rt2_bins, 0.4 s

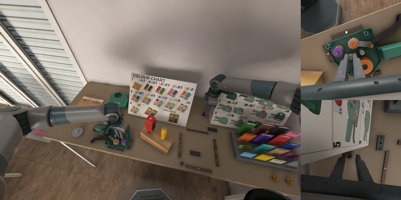R 618 -428 58, -3 -8 -100, -93 36 0, 30. L 484 156 30, 0 0 -100, 44 90 0, 13. Base. Camera 134 -6 763, 65 -4 -76, -6 -100 0

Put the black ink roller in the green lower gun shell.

0 129 128 127 128 128 128 195 128 128 130 128 128 128 200 128 128 128
